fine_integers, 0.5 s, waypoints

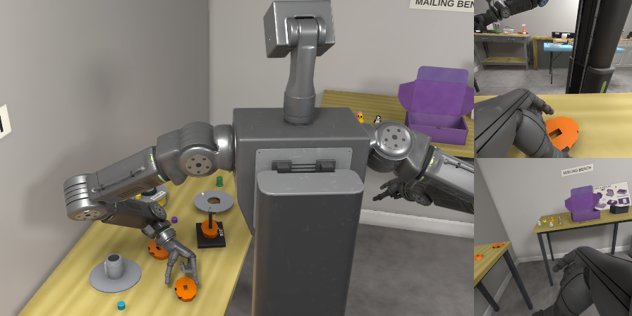R 406 -349 160, 42 64 -64, 83 -55 0, 44, tips 12 0 104, 13 78 105, 5 36 62, -9 34 55, -18 33 50. L 174 258 35, -67 4 -74, 5 100 0, 47, tips 12 3 105, 13 -78 107, 5 -37 62, -8 -34 55, -18 -33 50. Base. Camera -959 208 1000, 88 -7 -46, -7 -100 2
40643,-34879,16008,-22345,-11951,-10374,4405,1226,43,10423,1284,7794,10537,506,3623,6185,-855,3429,5528,-1819,3289,4967,17423,25815,3494,-634,-23989,-243,4736,1226,270,10462,1280,-7773,10693,524,-3681,6202,-837,-3380,5521,-1817,-3303,5007,0,0,0

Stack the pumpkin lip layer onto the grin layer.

40626,-34842,16031,-22344,-11952,-10374,4412,1222,54,10424,1288,7811,10535,508,3624,6195,-857,3429,5526,-1738,3292,4955,17284,25166,1353,-749,-24311,-200,4699,1223,259,10465,1255,-8135,10534,524,-3682,6212,-842,-3380,5523,-1798,-3305,5018,1,15,-2
